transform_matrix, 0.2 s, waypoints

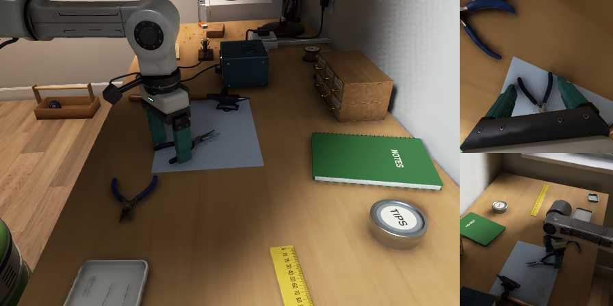R 365 455 19, 0 0 -100, -99 16 0, 83. Camera 854 96 397, -56 61 -56, 75 66 -3
matrix: -0.161 -0.987 0.001 0.365 -0.987 0.161 0.001 0.455 -0.002 -0.001 -1.000 0.019; gripper: 0.083

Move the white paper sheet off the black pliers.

matrix: -0.161 -0.987 0.001 0.365 -0.987 0.161 0.002 0.455 -0.002 -0.001 -1.000 0.014
